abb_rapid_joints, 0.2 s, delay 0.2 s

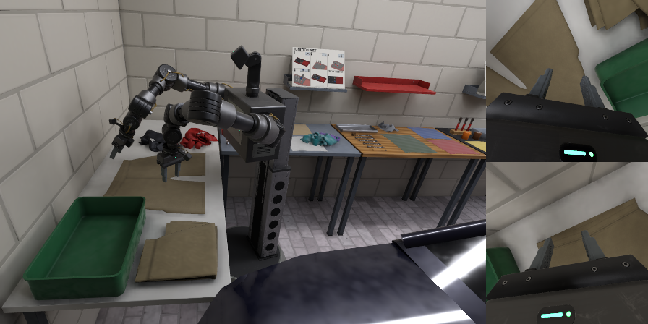R joints 112 -2 -129 73 -65 3 13, 690 -121 980, 44 -24 -87, -47 -88 0, 55. L joints 119 24 -119 118 -59 13 120, 473 156 977, 4 -8 -100, 89 46 0, 55. Torso joints 705. Base. Camera 621 1242 1626, -36 -81 -46, -93 37 7
T_ROB_R: MoveAbsJ [112.3,-1.9,-128.7,73.5,-65.0,3.0,12.6], vmax, fine, tool0;
T_ROB_R: g_MoveTo 54.7;
T_ROB_L: MoveAbsJ [119.0,23.9,-118.6,118.1,-59.1,13.4,119.9], vmax, fine, tool0;
T_ROB_L: g_MoveTo 54.6;
Set_torso [704.7];
Set_base [0.0,0.0,0.0];

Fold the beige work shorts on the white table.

T_ROB_R: MoveAbsJ [103.6,-4.5,-124.7,62.9,-64.4,-2.0,2.5], vmax, fine, tool0;
T_ROB_L: MoveAbsJ [114.6,29.9,-121.6,125.8,-55.4,5.7,103.5], vmax, fine, tool0;
Set_torso [705.9];
Set_base [0.2,0.0,0.0];
